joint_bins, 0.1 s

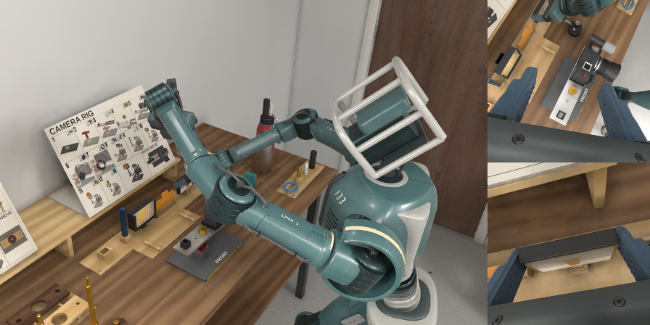R joints 84 43 -111 73 -142 41 82, 683 -347 76, 73 -19 -66, -26 -97 0, 93. L joints 114 10 -87 46 -50 85 -45, 563 -27 442, 2 -61 -80, -100 -2 -1, 66. Torso joints 336. Base. Camera 90 1077 1120, 22 -82 -53, -96 -29 5

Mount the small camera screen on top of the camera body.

128 128 128 128 128 128 128 172 128 128 128 128 128 128 128 152 128 128 128 128
